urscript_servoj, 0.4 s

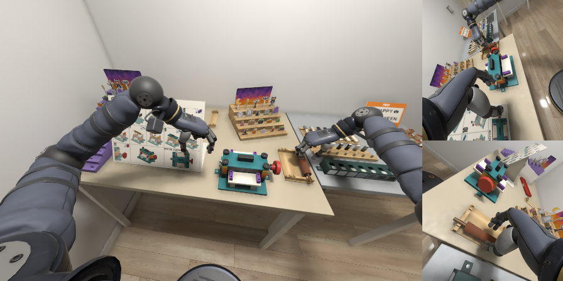R joints 73 36 -58 49 102 -94 -83, 622 -280 69, 0 0 -100, -9 100 0, 36, tips 15 22 124, 24 72 126, 6 72 126, -10 40 66, -22 39 60. L joints 65 51 -42 123 90 -85 2, 433 142 191, 0 0 -100, -44 90 0, 60, tips 15 -9 124, 24 -84 125, 6 -84 125, -10 -40 66, -22 -39 60. Torso joints 653. Base. Camera 131 21 522, 72 18 -67, 25 -97 0
servoj([1.2787, 0.6299, -1.0100, 0.8614, 1.7817, -1.6426, -1.4538]) # right
rq_move(161) # right
set_thumb([0.015, 0.022, 0.124]) # right
set_index([0.024, 0.072, 0.126]) # right
set_middle([0.006, 0.072, 0.126]) # right
set_ring([-0.010, 0.040, 0.066]) # right
set_little([-0.022, 0.039, 0.060]) # right
servoj([1.1279, 0.8946, -0.7334, 2.1467, 1.5768, -1.4770, 0.0279]) # left
rq_move(95) # left
set_thumb([0.015, -0.009, 0.124]) # left
set_index([0.024, -0.084, 0.125]) # left
set_middle([0.006, -0.084, 0.125]) # left
set_ring([-0.010, -0.040, 0.066]) # left
set_little([-0.022, -0.039, 0.060]) # left
set_torso([0.653])
set_base([0.000, 0.000, 0.0000])

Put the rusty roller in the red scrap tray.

servoj([1.2441, 0.6280, -1.0034, 0.8531, 1.7786, -1.6164, -1.4721]) # right
rq_move(160) # right
set_ring([-0.010, 0.040, 0.065]) # right
rq_move(96) # left
set_thumb([0.016, -0.009, 0.124]) # left
set_middle([0.006, -0.085, 0.125]) # left
set_little([-0.022, -0.040, 0.059]) # left
set_base([0.000, 0.000, -0.0003])
